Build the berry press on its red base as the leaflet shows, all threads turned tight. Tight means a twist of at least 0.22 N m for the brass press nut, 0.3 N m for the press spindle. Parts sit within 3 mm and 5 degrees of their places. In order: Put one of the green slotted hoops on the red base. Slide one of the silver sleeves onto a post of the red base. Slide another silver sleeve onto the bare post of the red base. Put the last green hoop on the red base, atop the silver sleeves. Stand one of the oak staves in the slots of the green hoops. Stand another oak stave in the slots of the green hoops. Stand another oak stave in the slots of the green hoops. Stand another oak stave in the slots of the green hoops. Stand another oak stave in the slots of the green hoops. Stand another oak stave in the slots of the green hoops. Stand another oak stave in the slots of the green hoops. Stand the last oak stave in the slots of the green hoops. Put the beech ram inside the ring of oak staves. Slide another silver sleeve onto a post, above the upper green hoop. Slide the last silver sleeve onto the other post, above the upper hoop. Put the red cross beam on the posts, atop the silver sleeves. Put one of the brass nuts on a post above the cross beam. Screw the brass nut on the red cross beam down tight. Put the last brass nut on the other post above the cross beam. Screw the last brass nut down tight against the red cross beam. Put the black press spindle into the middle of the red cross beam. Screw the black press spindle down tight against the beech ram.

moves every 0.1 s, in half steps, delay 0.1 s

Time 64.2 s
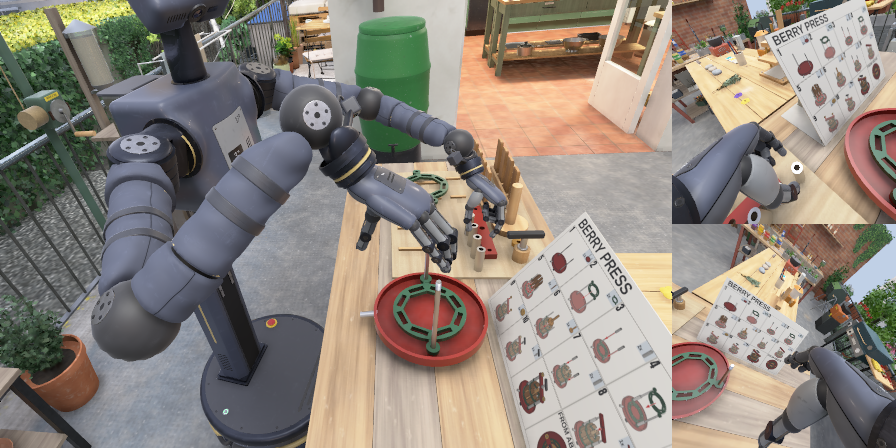C537 R515590354500600500596500472096t515488623i521606624m504606625r487607622l472604602e433585324 L577656445477591466416499554026t515482624i515426625m506456574r490459566l478461560e513602533

L506522534496510499500t501500500
L502520513t501491498i501510498m500500499r500500499l501499499
L500512502t500498500i500501500m500500501r500501500l501500500
Lt501491499i501508499m500500499r500500499l500500499
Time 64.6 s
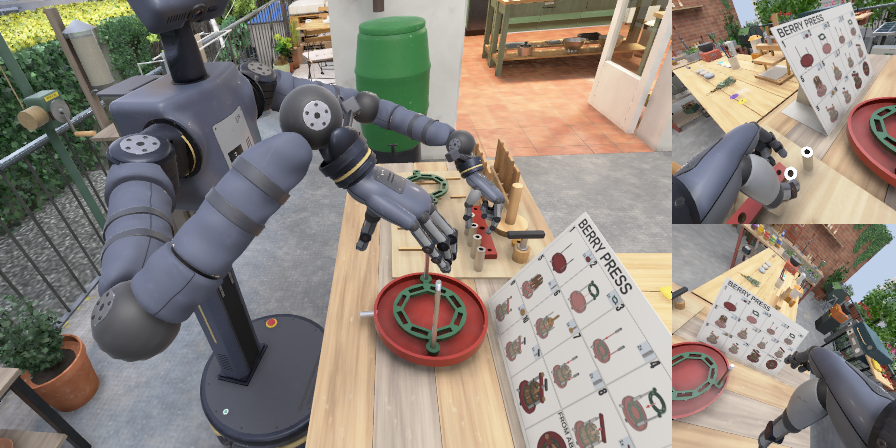C537 R515590354500600500596500472096t515488623i521606624m504606625r487607622l472604602e433585324 L578660450476591466419500558017t515476623i516432624m506457574r490460566l479461559e512605534

Lt500502501i500496501m500500501r500500501l500500501
hold
Li499495501
hold
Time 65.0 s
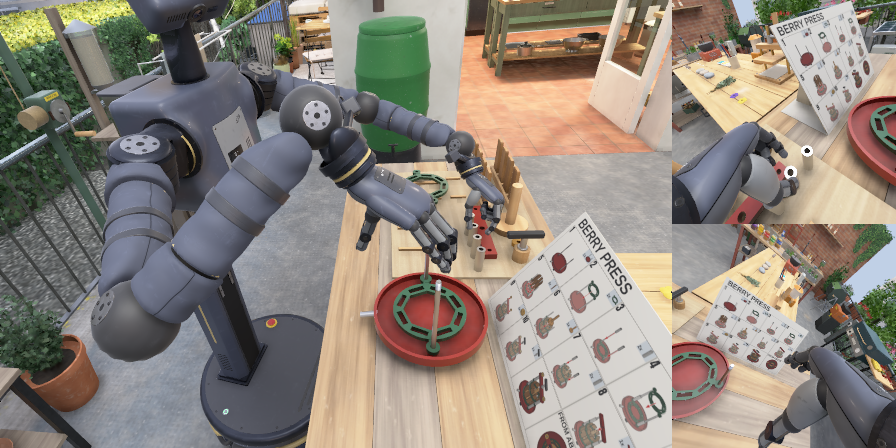C537 R515590354500600500596500472096t515488623i521606624m504606625r487607622l472604602e433585324 L578660450476591466419500558020t515478624i515428626m506457575r490460567l479461560e512605534

Lr500500499
Lt500501500
L498502500
L498512500
L500524500500500502500
L500536498
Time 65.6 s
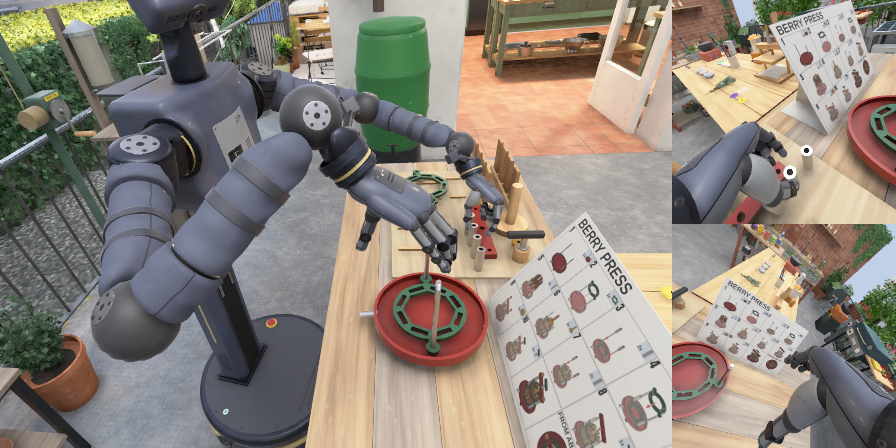C537 R515590354500600500596500472096t515488623i521606624m504606625r487607622l472604602e433585324 L577662450476591466419500558021t515479624i515428626m506457575r490460566l479461560e511607533

L500542498e497514485
L500536500
L500524502
L498512500
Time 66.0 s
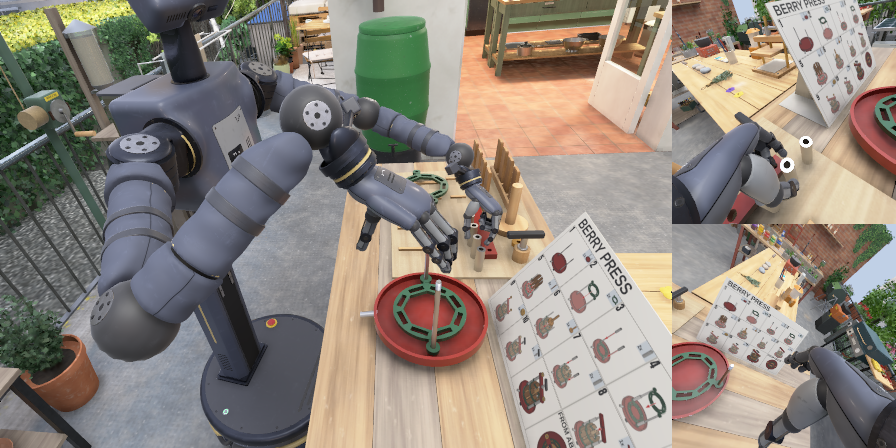C537 R515590354500600500596500472096t515488623i521606624m504606625r487607622l472604602e433585324 L577670450475591466419499558021t515479624i515428626m506457575r490460566l479461560e511609531

hold
hold
Lt500496500i500506500
Lt500495500
Lt500495500i500507500
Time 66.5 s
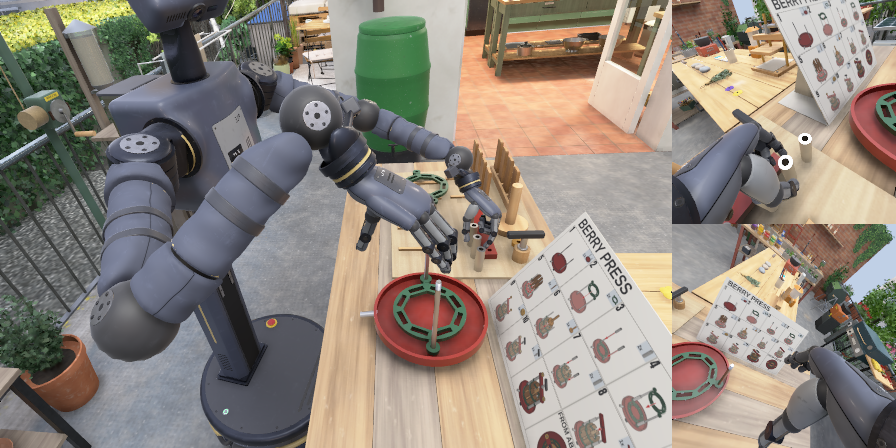C537 R515590354500600500596500472096t515488623i521606624m504606625r487607622l472604602e433585324 L577671450475591466419499558019t515477624i515430626m506457575r490460566l479461560e510610531

Lt500496500i500507500
Lt500496500i501507500
Lt500496500i501507500
Lt500496500i501507500
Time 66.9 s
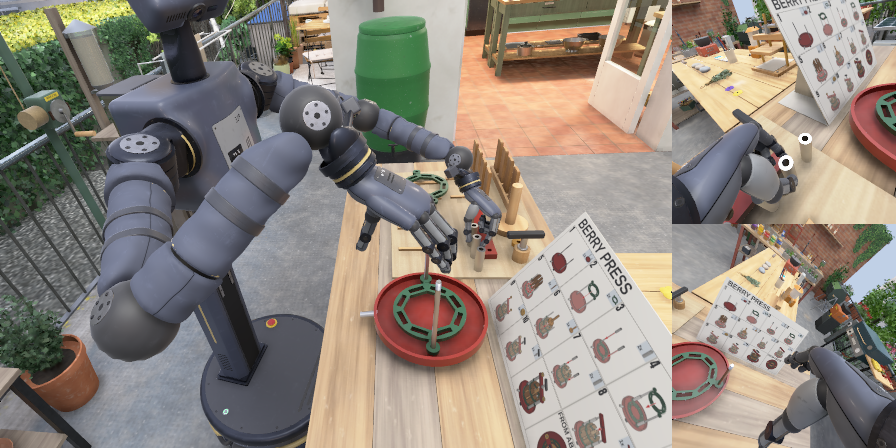C537 R515590354500600500596500472096t515488623i521606624m504606625r487607622l472604602e433585324 L577671450475591466419499558010t515472624i516438626m506457575r490460566l479461560e511610531

Lt500498499i500505498l500500499
L500500500t500494498i501509497m500500498r500500499l500500498
Lt501489497i502512495m500500497r500500497l501500497
Lt501487497
